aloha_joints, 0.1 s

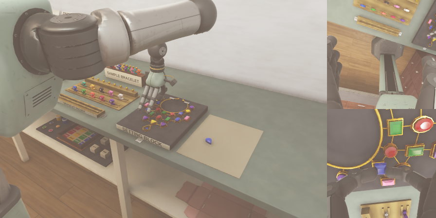R joints 95 35 -112 91 -72 7 -20, 545 -216 52, -6 1 -100, -97 25 6, 11, tips 0 -15 129, 23 93 137, 0 13 130, -23 91 139. L joints 152 5 -140 73 -85 69 -139, 542 143 494, 0 0 -100, 0 -100 0, 126, tips 0 76 145, 23 -74 147, 0 -74 147, -23 -74 147. Torso joints 729. Base. Camera -313 -558 589, 80 29 -53, 33 -94 -1
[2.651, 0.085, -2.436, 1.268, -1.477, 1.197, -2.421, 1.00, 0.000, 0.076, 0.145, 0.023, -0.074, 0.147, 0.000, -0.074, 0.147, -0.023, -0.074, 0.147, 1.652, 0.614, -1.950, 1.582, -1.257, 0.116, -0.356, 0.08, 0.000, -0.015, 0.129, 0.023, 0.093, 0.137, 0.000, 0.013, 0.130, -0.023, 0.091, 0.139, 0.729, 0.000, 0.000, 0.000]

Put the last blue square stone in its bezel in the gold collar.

[2.652, 0.085, -2.435, 1.269, -1.478, 1.196, -2.421, 1.00, 0.000, 0.076, 0.145, 0.023, -0.074, 0.147, 0.000, -0.074, 0.147, -0.023, -0.074, 0.147, 1.632, 0.584, -1.952, 1.553, -1.242, 0.108, -0.363, 0.00, 0.000, -0.014, 0.128, 0.023, 0.094, 0.137, 0.000, 0.010, 0.129, -0.023, 0.094, 0.136, 0.729, 0.000, 0.000, 0.000]
